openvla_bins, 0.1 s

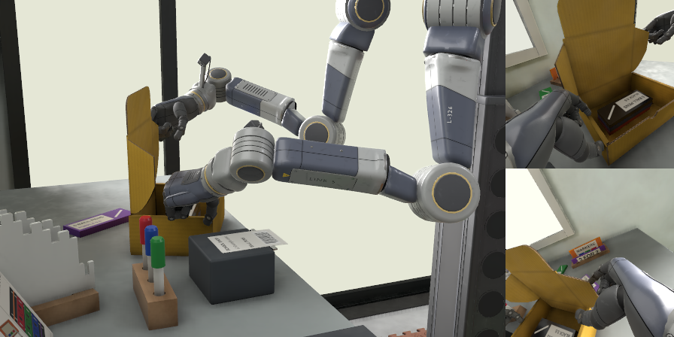R -200 -75 1378, -1 70 -71, -100 -1 1, 32, tips 15 15 125, 15 79 125, 6 44 75, -10 41 66, -21 39 60. L -114 84 1124, -5 69 72, 95 26 -18, 32, tips 15 -15 124, 15 -79 125, 6 -44 75, -10 -40 66, -21 -39 59. Base. Camera 444, 0 -97 -25

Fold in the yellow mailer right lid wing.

136 129 128 128 133 129 84 128 128 128 128 128 128 128 128 128 128 128 128 128 128 128 128 128 128 128 128 128 83 128 128 128 128 128 128 128 128 128 128 128 128 128 128 128 128 128 128
